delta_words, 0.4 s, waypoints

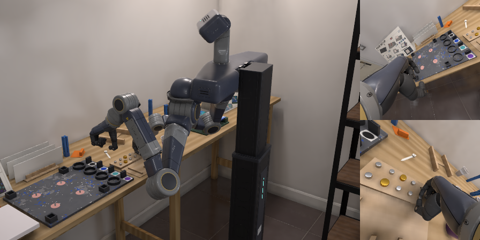R -201 922 1870, 0 100 0, -70 0 71, 2, tips 18 34 106, 18 57 108, 6 44 72, -10 40 65, -21 39 59. L -276 661 1388, 0 100 0, 88 0 -48, 15, tips 17 -26 107, 17 -68 108, 6 -44 74, -10 -40 66, -21 -39 60. Base. Camera 934, 0 36 93, 100 0 0

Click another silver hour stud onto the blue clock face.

R right 1 up 28 away 2 cw 1 close 2t500504498i501493497m500500496r500500496l501500496 L right 0 open 1t500500500m500500499r500500500l500500500 B500500500
